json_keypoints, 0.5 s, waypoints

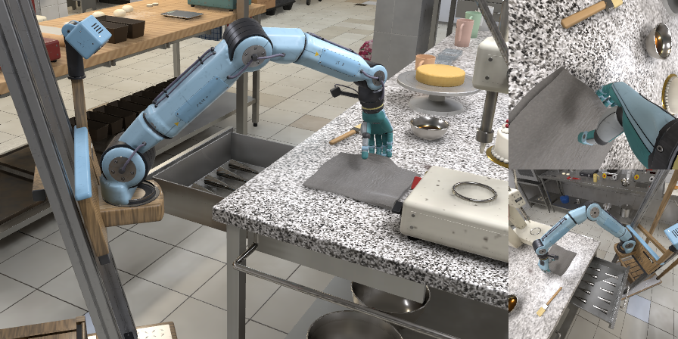R 913 -84 199, -20 -45 -87, 63 62 -47, 73, tips 15 2 125, 21 90 126, 4 91 126, -14 89 123, -29 92 108. Camera 170 -1552 889, 24 88 -42, 97 -26 2
{"arm": {"points": [937.1, -29.5, 303.4, 883.5, -112.5, 221.0, 942.2, -54.8, 177.3], "thumb": [15.1, 2.1, 124.5], "index": [20.7, 89.9, 125.7], "middle": [4.1, 90.7, 126.0], "ring": [-13.8, 88.9, 122.7], "little": [-29.3, 92.0, 108.3]}}

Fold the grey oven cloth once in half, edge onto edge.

{"arm": {"points": [928.1, -38.7, 337.8, 879.8, -116.1, 244.9, 947.3, -49.6, 209.5], "thumb": [15.0, -1.0, 123.9], "index": [20.7, 96.9, 124.7], "middle": [4.5, 94.8, 125.8], "ring": [-12.6, 95.2, 121.7], "little": [-27.3, 95.9, 106.3]}}
